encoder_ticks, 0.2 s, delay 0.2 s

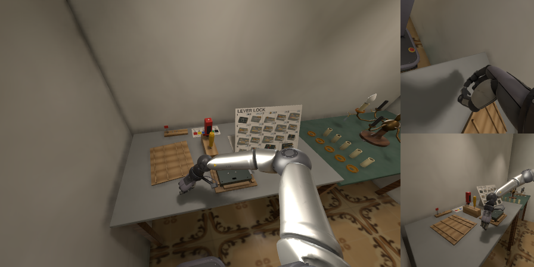R joints 88 38 63 100 116 37 111, 425 -5 868, 14 0 -99, -32 95 -4, 0, tips 14 29 91, 16 46 92, 6 37 56, -8 35 50. Torso joints 834. Base. Camera 133 -16 1512, 72 -13 -68, -17 -98 0
3053,2482,2764,3189,3362,2470,3311,0,14,29,91,16,46,92,6,37,56,-8,35,50,834,0,0,2048

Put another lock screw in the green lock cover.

3105,2545,2761,3234,3306,2610,3037,0,14,31,90,16,43,90,6,37,56,-8,34,50,834,0,0,2048
